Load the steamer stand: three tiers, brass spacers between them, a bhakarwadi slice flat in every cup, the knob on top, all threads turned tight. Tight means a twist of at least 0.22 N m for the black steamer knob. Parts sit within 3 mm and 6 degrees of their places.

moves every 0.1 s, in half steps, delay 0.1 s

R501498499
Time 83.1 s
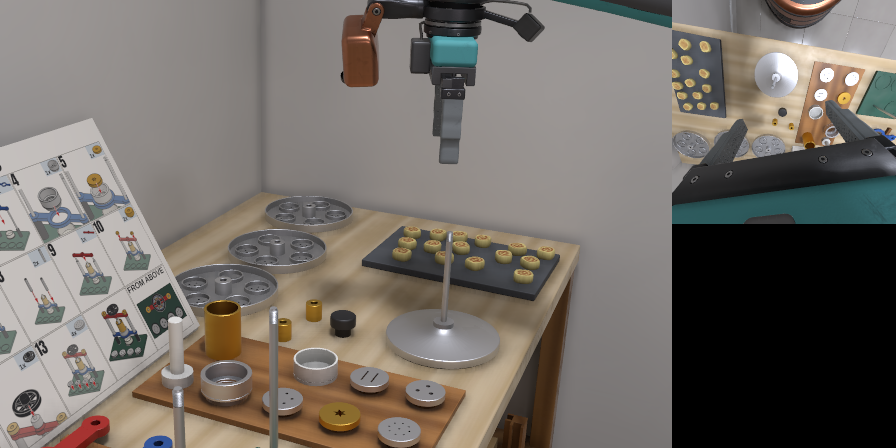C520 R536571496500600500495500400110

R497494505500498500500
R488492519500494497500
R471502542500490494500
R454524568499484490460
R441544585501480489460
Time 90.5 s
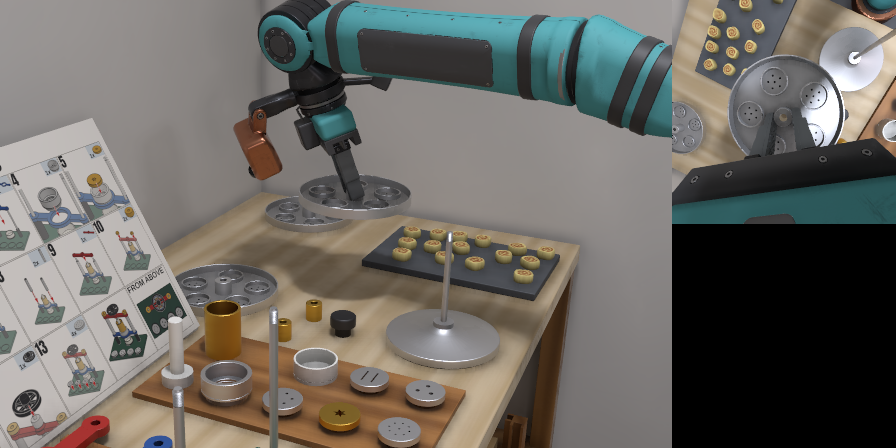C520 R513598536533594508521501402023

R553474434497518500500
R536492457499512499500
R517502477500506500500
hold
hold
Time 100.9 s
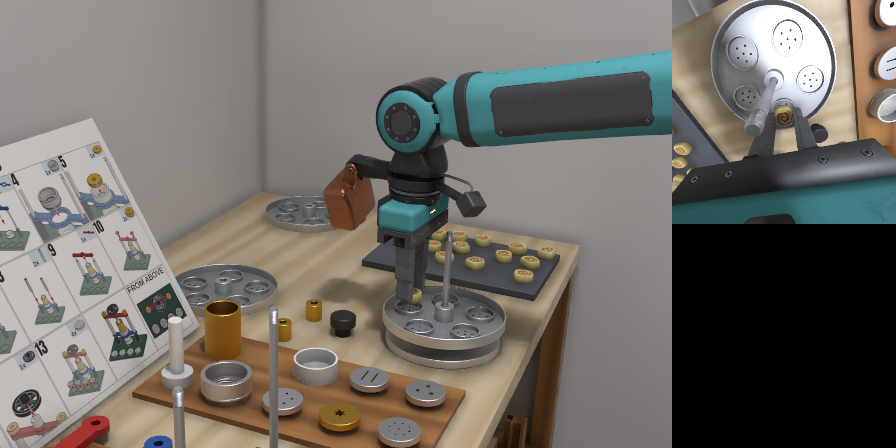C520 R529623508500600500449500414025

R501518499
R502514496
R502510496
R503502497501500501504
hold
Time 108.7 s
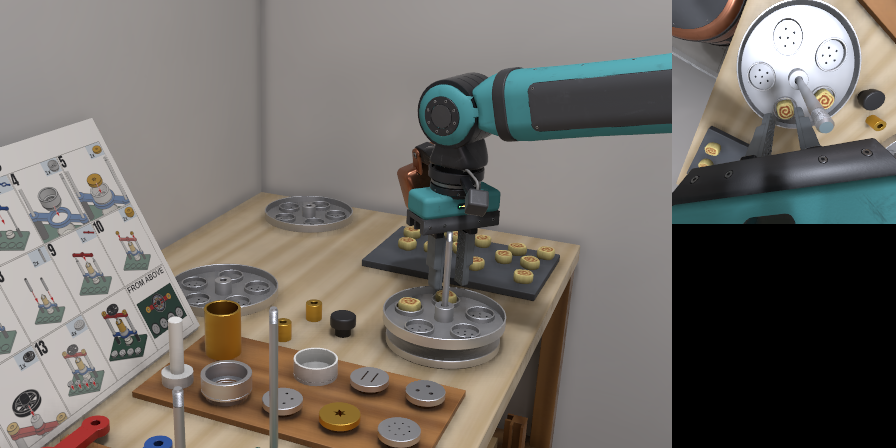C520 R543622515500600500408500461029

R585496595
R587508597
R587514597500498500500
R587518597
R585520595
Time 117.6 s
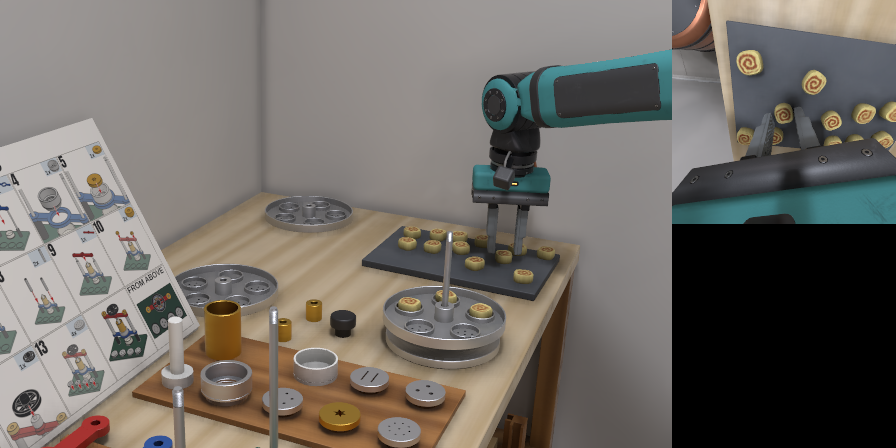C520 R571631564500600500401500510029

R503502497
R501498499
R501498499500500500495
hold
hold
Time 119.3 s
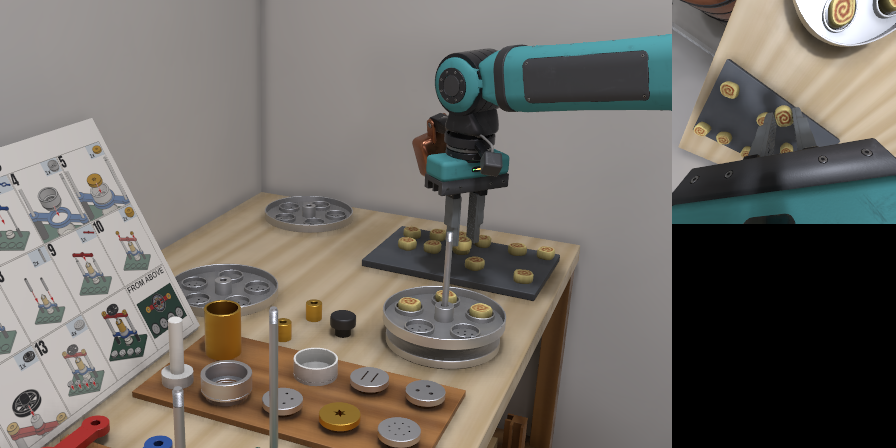C520 R547620541501600500415501447024

R408498400499418501500
R418498391499416501500
R429498384499414501500
R453498376499412501500
R479500371499412501500
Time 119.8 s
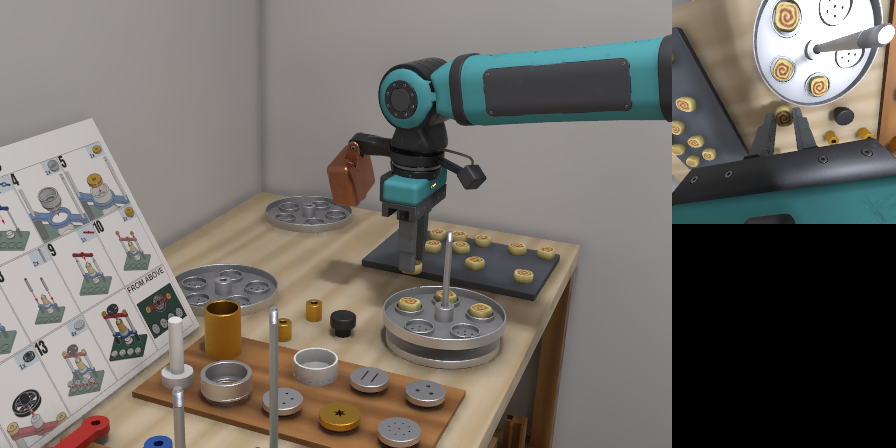C520 R530620520501600500460501408024

R506502374500420503500
R521508385499430501500
R522516416499452501500
R516520448499470501500
R508516476
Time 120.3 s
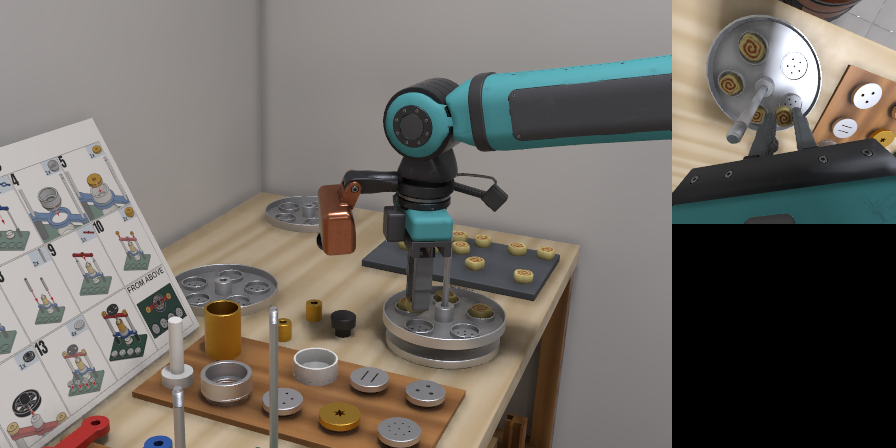C520 R531622495500600501514501401024

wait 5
R501498499
hold
hold
hold
R501506499
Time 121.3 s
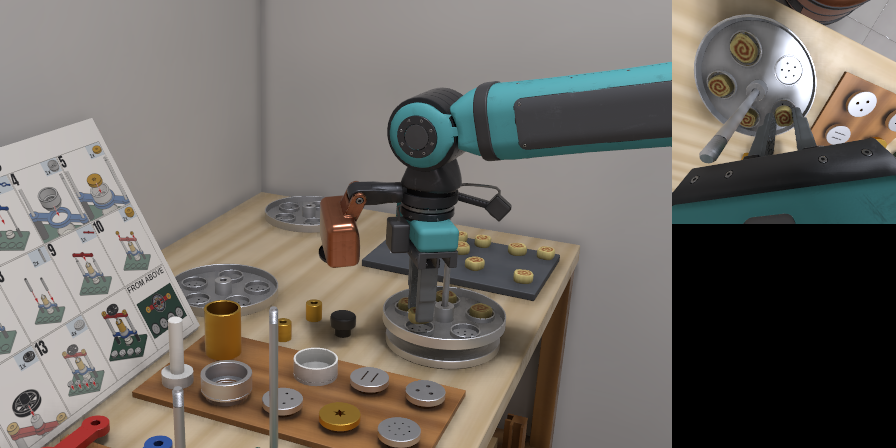C520 R531623493500600500517500401024

R501512499
R501516499
R501514499
R503508497
R503502497500498500505
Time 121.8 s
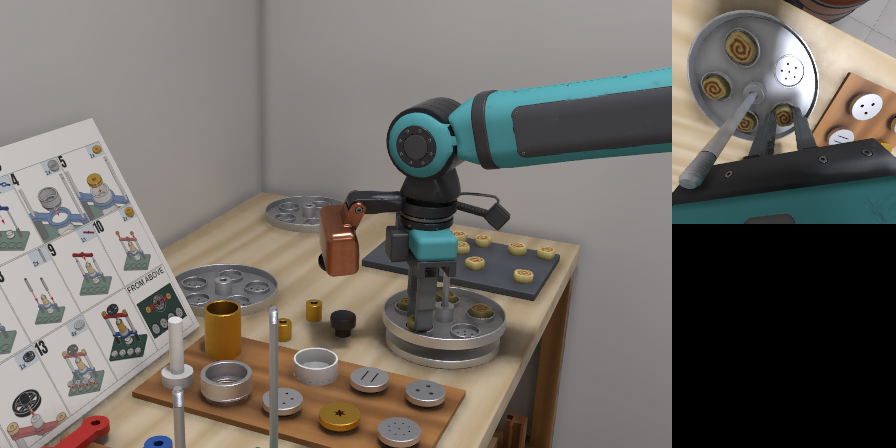C520 R531627493500600500517500401024

R501498499
R501498499500500500500
hold
hold
hold
R501478499
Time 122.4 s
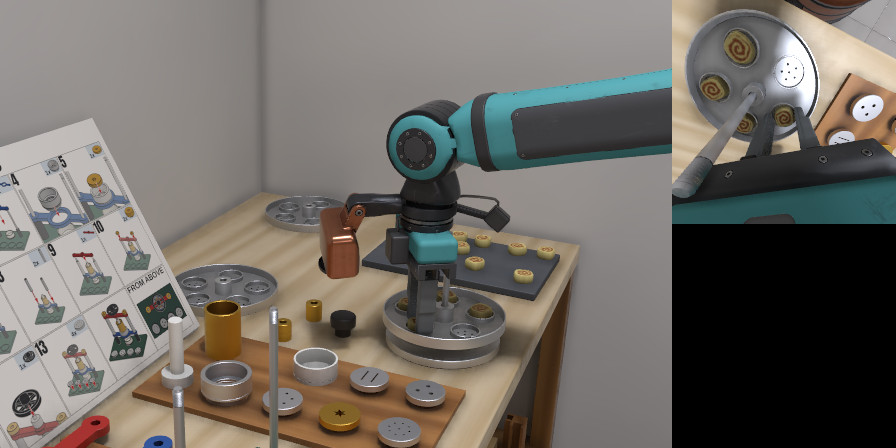C520 R531627493500600500517500402029

R498460504
R487448530500494500500
R472454562500488500500
R465472593500482500500
R470492610500478500500
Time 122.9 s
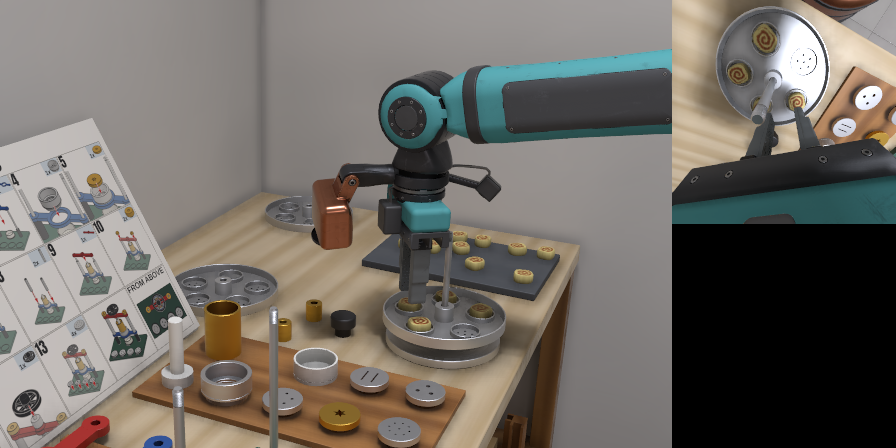C520 R528619500500600500522500402029

R496506616500476500500
R525510615500476500500
R554510608501476499500
R569510602503478500500
R578510594503478500500
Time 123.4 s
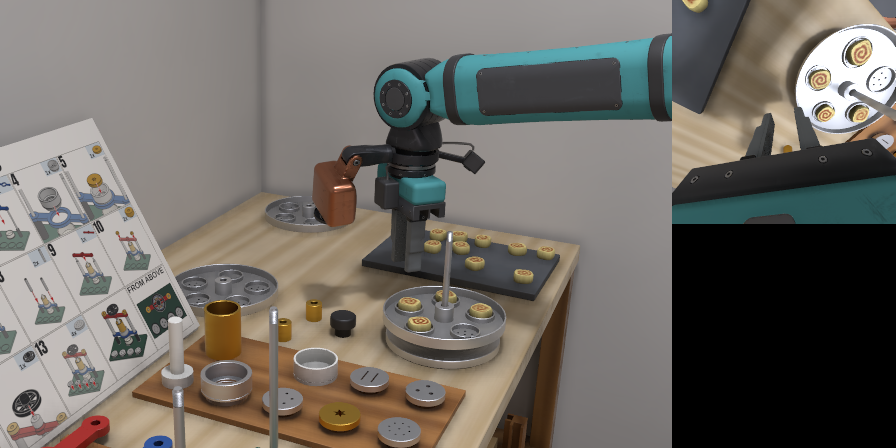C520 R532621529500600499542499409029

R586510590503478500500
R587512586501478499500
R589516584501480499500
R582518577501482499500
R574520568501484499500
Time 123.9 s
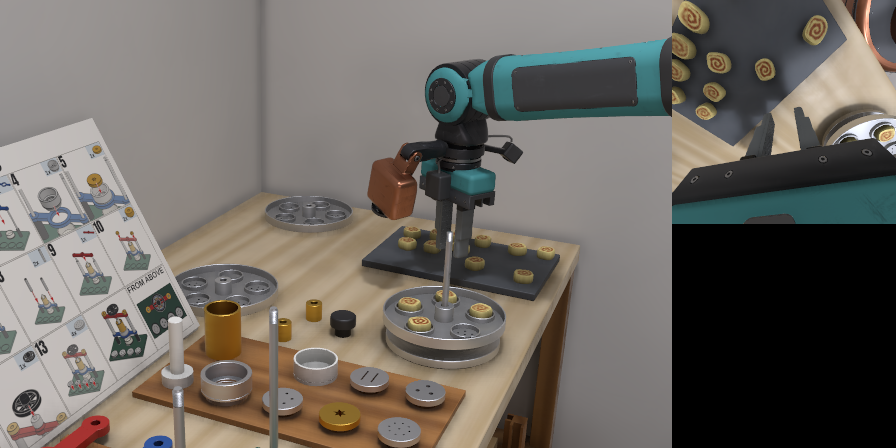C520 R551624549500600500556500417029

R554522548501488499500
R532520530500492500500
R513512512
hold
R503498497
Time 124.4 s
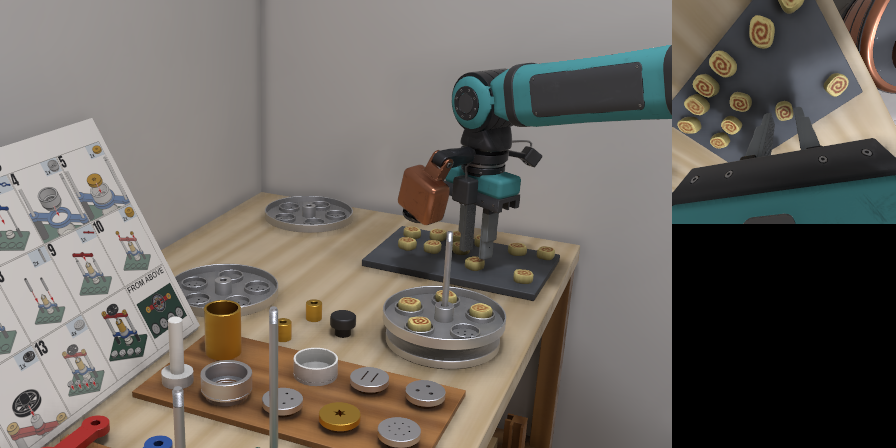C520 R559629557500600499561500421029

hold
hold
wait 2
R501506499
R501512499
R501516499
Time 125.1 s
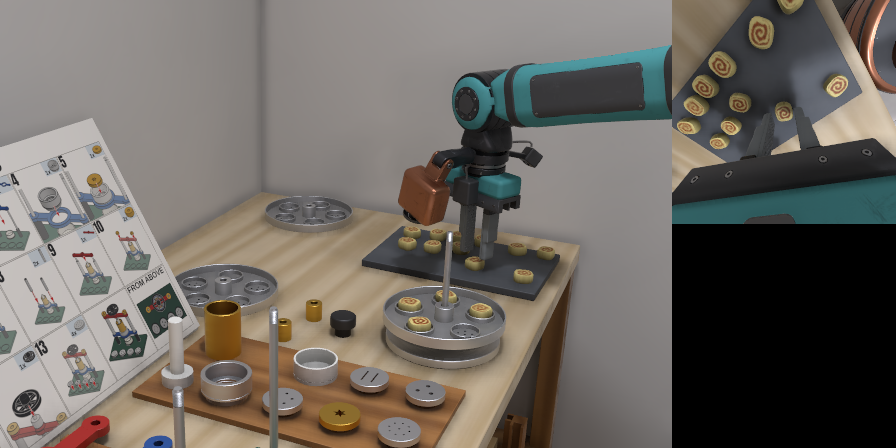C520 R559629556500600500561500421029

R502514496
R502508496
hold
hold
R501498499501498499495
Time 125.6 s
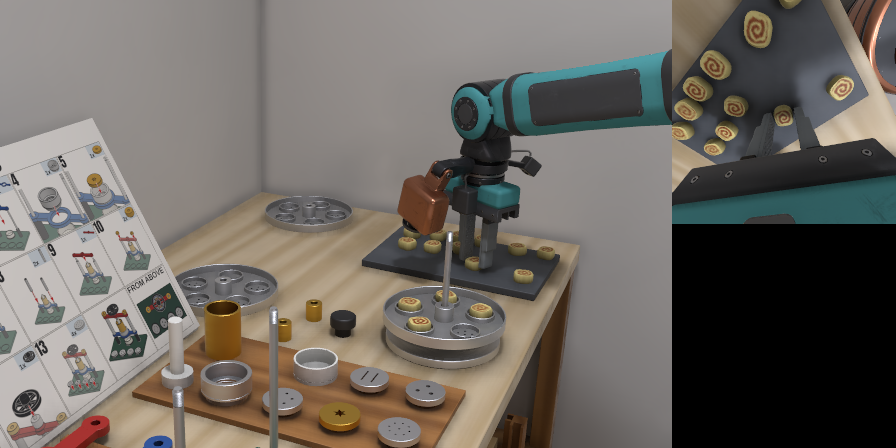C520 R559632556500600500561500421029

hold
hold
hold
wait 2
R503478489500498500500
R506460476500494500500
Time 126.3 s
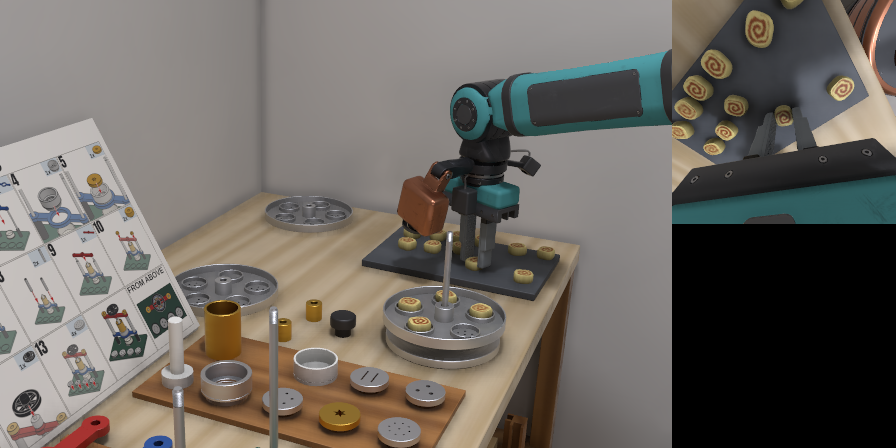C520 R559632556501600500562500421025

R512438444501484501500
R516430416501476501500
R520428393500470500500
R521434385500466500500
R521444382497464500500
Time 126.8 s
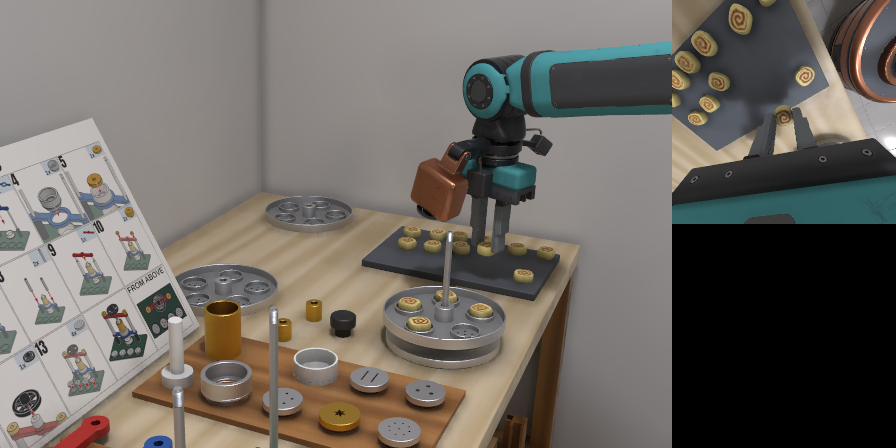C520 R561620543500600501572501430024

R520446378499464501500
R514448378499464501500
R505446377500462500500
R490446380499460499500
R470448385499458499500
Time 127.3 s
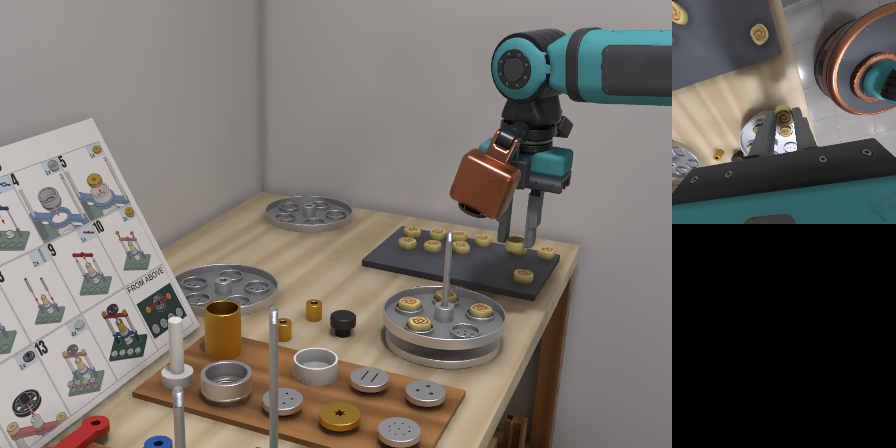C520 R564608516500600501589501454024

R440460400497460500500
R418478418499462501500
R417526440497470500500
R430570458499476501500
R456600475499486501500
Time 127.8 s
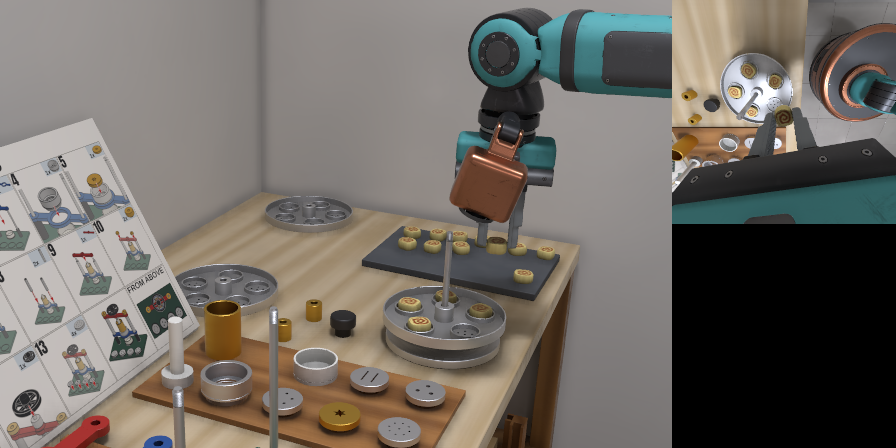C520 R551602494500600501598500483024

R477602486499492501500
R492582494
R496556498
R500526500
hold
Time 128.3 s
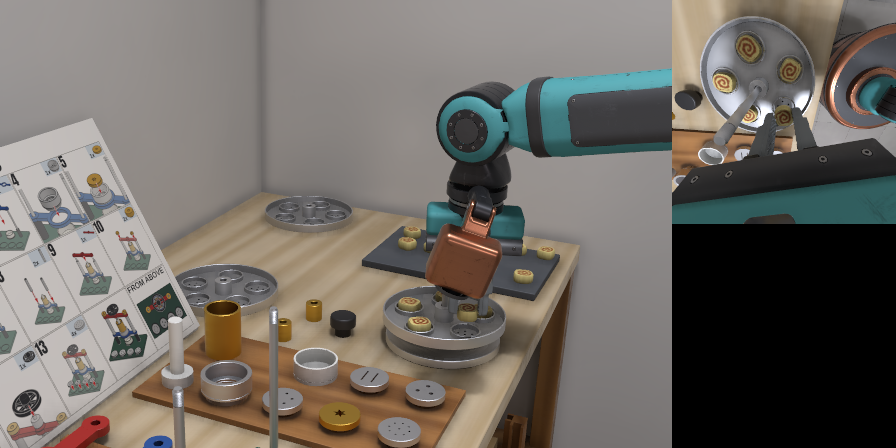C520 R545622491500600500599500489024

hold
R501498499
hold
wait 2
R501504499
R501512499
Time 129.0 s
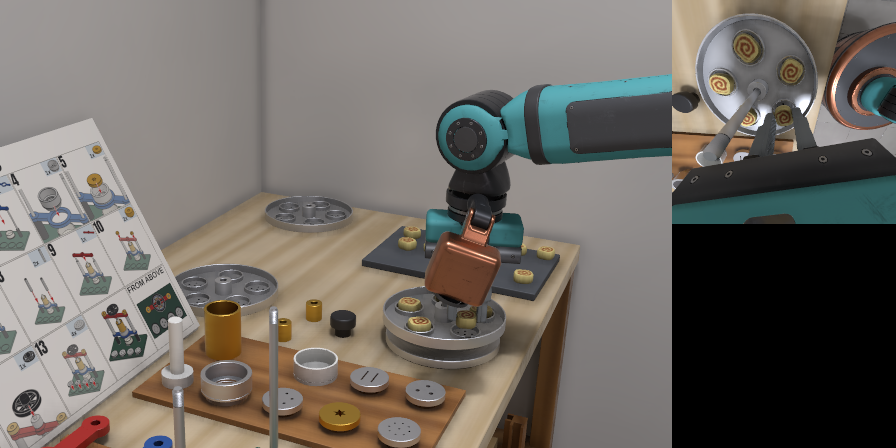C520 R545623491500600500599500489024

R501518499
R501516499
hold
R501502499500500500505
hold
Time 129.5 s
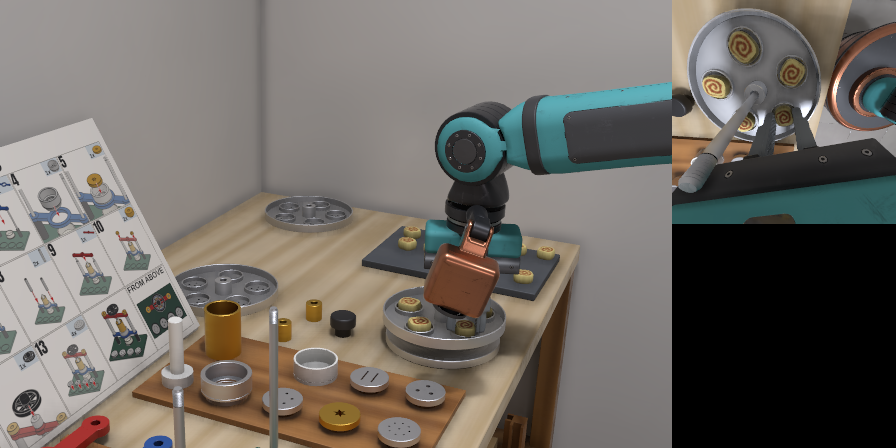C520 R545627491500600500599500489024

hold
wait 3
R501476499
R496454501503506500500
R466438519507530499500
R431440540514556495503
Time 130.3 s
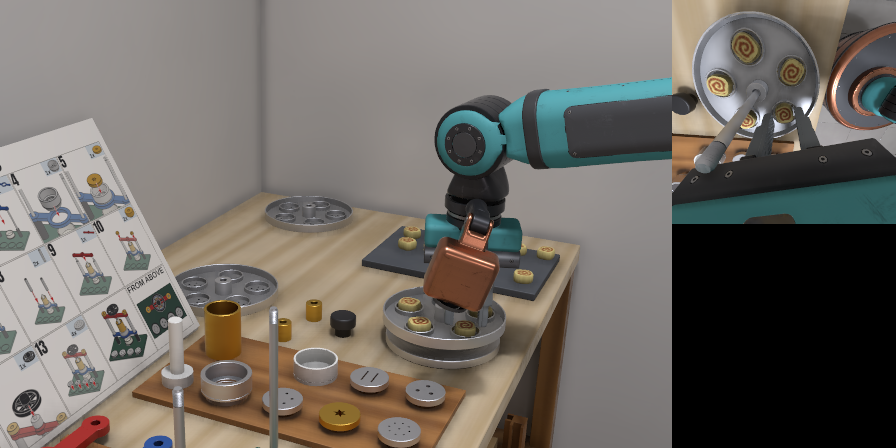C520 R544622491500600501599500487029

R403460557519578491500
R392478562520588490500
R389494562521594487500
R390502561519594485500
R392512559517594483500
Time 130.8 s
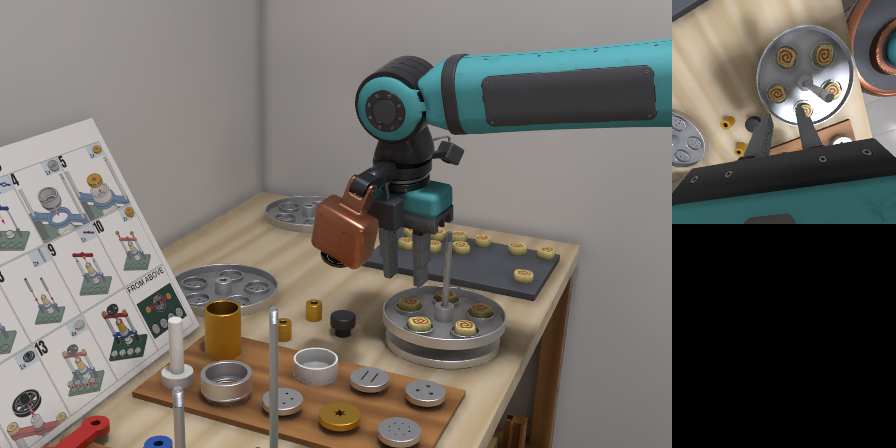C520 R524615503510599510576499436032

R395522557514590480500
R407540549510582481500
R423556540507568483500
R452554524503544489500
R477544510502522493500
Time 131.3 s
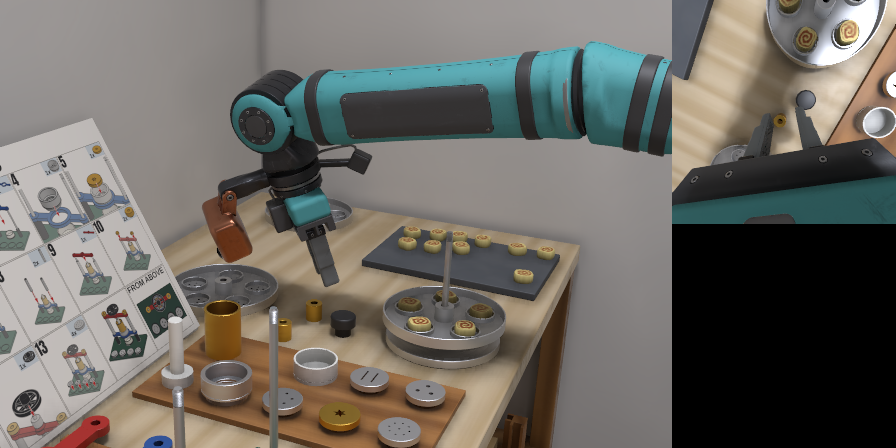C520 R500624516533594505514500401032

R494522500
R501508499
R501500499
hold
hold
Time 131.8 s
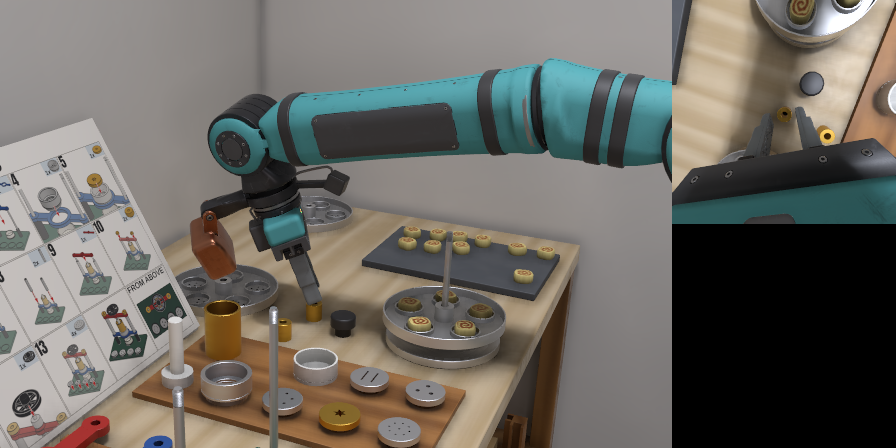C520 R498628517535594503509500400032

hold
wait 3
R501510499
R501522499501500501500
R501530499
R503526497
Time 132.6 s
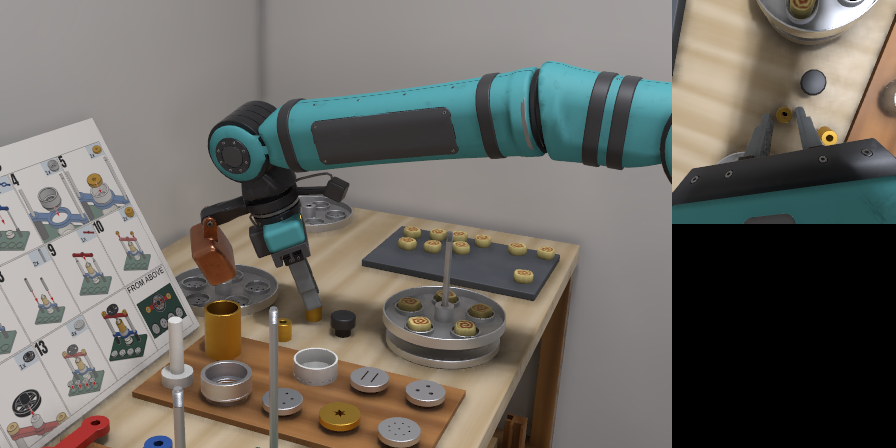C520 R498631517534594503509500400032

R503516497
hold
hold
R501496499499500501496
hold
